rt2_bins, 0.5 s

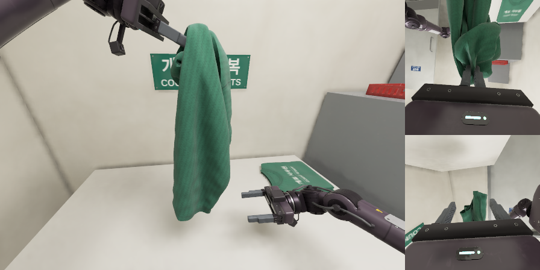R 490 -132 236, -2 99 -17, -100 -2 0, 81. L 520 58 711, -5 -88 -47, 100 -6 1, 8. Base. Head 3 24. Camera 149 3 651, 91 5 -41, 5 -100 0

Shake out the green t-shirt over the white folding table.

0 128 128 128 128 128 132 60 127 129 129 129 130 123 244 128 128 128 128 128
